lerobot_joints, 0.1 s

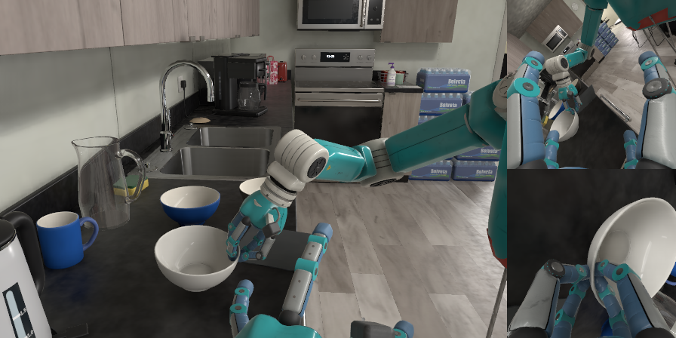R joints 39 43 -37 112 -142 87 -88, 516 -227 80, 51 6 -86, 68 -64 36, 3, tips 0 -7 118, 8 0 122, 0 9 122, -7 0 121. L joints 33 25 -11 92 -61 90 -152, 402 103 221, -35 -93 -7, -94 35 1, 126, tips 0 73 123, 73 0 123, 0 -73 123, -73 0 123. Torso joints 540. Camera 433 417 456, 8 -95 -31, -100 -8 0
{"right_j1.pos": 38.8, "right_j2.pos": 43.2, "right_j3.pos": -36.9, "right_j4.pos": 111.9, "right_j5.pos": -141.8, "right_j6.pos": 87.3, "right_j7.pos": -88.0, "right_grip.pos": 3, "right_thumb_x.pos": 0.0, "right_thumb_y.pos": -7.4, "right_thumb_z.pos": 117.9, "right_index_x.pos": 7.7, "right_index_y.pos": 0.0, "right_index_z.pos": 122.3, "right_middle_x.pos": 0.0, "right_middle_y.pos": 9.5, "right_middle_z.pos": 121.6, "right_ring_x.pos": -7.2, "right_ring_y.pos": 0.0, "right_ring_z.pos": 121.1, "left_j1.pos": 32.7, "left_j2.pos": 25.3, "left_j3.pos": -11.0, "left_j4.pos": 92.3, "left_j5.pos": -60.6, "left_j6.pos": 89.9, "left_j7.pos": -152.3, "left_grip.pos": 100, "left_thumb_x.pos": 0.0, "left_thumb_y.pos": 72.7, "left_thumb_z.pos": 123.1, "left_index_x.pos": 72.8, "left_index_y.pos": 0.0, "left_index_z.pos": 123.1, "left_middle_x.pos": 0.0, "left_middle_y.pos": -72.8, "left_middle_z.pos": 123.1, "left_ring_x.pos": -72.8, "left_ring_y.pos": 0.0, "left_ring_z.pos": 123.1, "t1.pos": 540.3}

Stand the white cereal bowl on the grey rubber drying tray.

{"right_j1.pos": 36.2, "right_j2.pos": 49.5, "right_j3.pos": -32.2, "right_j4.pos": 119.7, "right_j5.pos": -138.1, "right_j6.pos": 90.5, "right_j7.pos": -85.4, "right_grip.pos": 0, "right_thumb_x.pos": 0.0, "right_thumb_y.pos": 2.6, "right_thumb_z.pos": 110.9, "right_index_x.pos": -19.3, "right_index_y.pos": 0.0, "right_index_z.pos": 99.3, "right_middle_x.pos": 1.0, "right_middle_y.pos": -17.5, "right_middle_z.pos": 100.6, "right_ring_x.pos": 15.8, "right_ring_y.pos": 0.0, "right_ring_z.pos": 104.1, "left_j1.pos": 32.6, "left_j2.pos": 25.3, "left_j3.pos": -11.0, "left_j4.pos": 92.4, "left_j5.pos": -60.6, "left_j6.pos": 89.9, "left_j7.pos": -152.3, "left_grip.pos": 100, "left_thumb_x.pos": 0.0, "left_thumb_y.pos": 72.7, "left_thumb_z.pos": 123.1, "left_index_x.pos": 72.8, "left_index_y.pos": 0.0, "left_index_z.pos": 123.1, "left_middle_x.pos": 0.0, "left_middle_y.pos": -72.8, "left_middle_z.pos": 123.1, "left_ring_x.pos": -72.8, "left_ring_y.pos": 0.0, "left_ring_z.pos": 123.1, "t1.pos": 540.4}
